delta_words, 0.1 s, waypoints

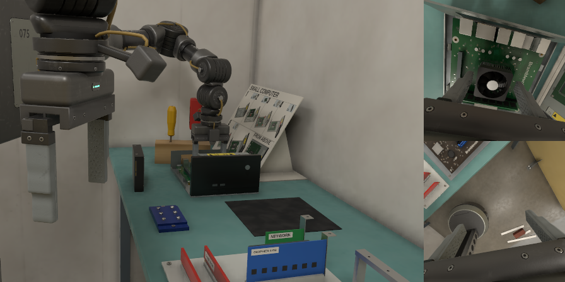R -135 152 435, 0 100 0, -15 0 -99, 110. L 7 363 1336, 0 100 0, 96 0 29, 76. Base. Camera 411, 1 21 98, 100 -4 0

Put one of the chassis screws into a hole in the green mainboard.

R right 0 L left 6 up 45 near 23 tipaway 0 B500500500
